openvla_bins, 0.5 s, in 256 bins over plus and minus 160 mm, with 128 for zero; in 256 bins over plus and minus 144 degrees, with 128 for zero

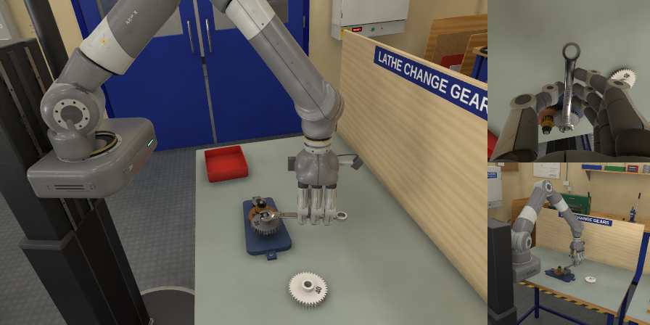R 173 125 806, 5 89 45, -13 45 -88, 11, tips 0 -19 175, 30 16 177, 0 16 178, -30 16 178. Base. Camera 619, -9 -86 -51

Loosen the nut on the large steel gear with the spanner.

128 121 140 128 124 126 0 128 128 128 128 128 128 128 128 128 128 128 128 128 128 128
